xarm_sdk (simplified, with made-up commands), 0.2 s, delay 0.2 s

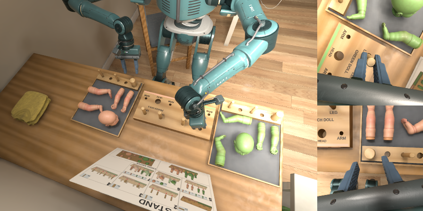R 407 -167 116, 37 8 -92, 22 -97 0, 48. L 570 223 119, -10 36 -93, 97 26 0, 15. Base. Camera 832 176 755, -39 -21 -90, -32 95 -8
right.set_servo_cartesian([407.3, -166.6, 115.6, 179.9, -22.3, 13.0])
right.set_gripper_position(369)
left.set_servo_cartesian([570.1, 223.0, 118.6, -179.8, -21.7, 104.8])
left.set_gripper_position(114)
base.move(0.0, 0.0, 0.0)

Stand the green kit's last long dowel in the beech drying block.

right.set_servo_cartesian([407.4, -166.3, 116.2, 179.9, -22.3, 13.0])
left.set_servo_cartesian([571.5, 223.4, 107.9, -180.1, -21.3, 105.2])
left.set_gripper_position(0)
